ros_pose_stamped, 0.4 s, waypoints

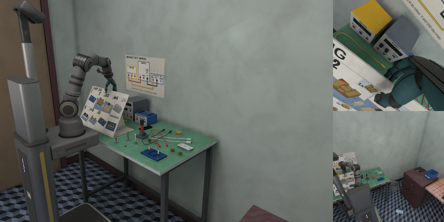R 436 155 247, -39 4 -92, 91 -9 -39, 34, tips 12 16 104, 18 62 105, 3 63 106. Base. Camera -548 -1275 649, 71 63 -30, 67 -74 2
pose: {position: {x: 0.4363, y: 0.1554, z: 0.2471}, orientation: {x: -0.727, y: -0.657, z: 0.136, w: 0.148}}
gripper: {position: 0.0339}
thumb: {thumb_x: 0.0122, thumb_y: 0.0162, thumb_z: 0.1043}
index: {index_x: 0.0177, index_y: 0.0624, index_z: 0.1052}
middle: {middle_x: 0.0035, middle_y: 0.0629, middle_z: 0.1056}
base: {forward: 0.0000, left: 0.0000, turn_left: 0.000}

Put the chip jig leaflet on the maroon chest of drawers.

pose: {position: {x: 0.4333, y: 0.1547, z: 0.2418}, orientation: {x: -0.726, y: -0.656, z: 0.139, w: 0.154}}
gripper: {position: 0.0304}
thumb: {thumb_x: 0.0122, thumb_y: 0.0192, thumb_z: 0.1043}
index: {index_x: 0.0177, index_y: 0.0604, index_z: 0.1052}
middle: {middle_x: 0.0035, middle_y: 0.0599, middle_z: 0.1056}
base: {forward: 0.0001, left: -0.0001, turn_left: 0.000}
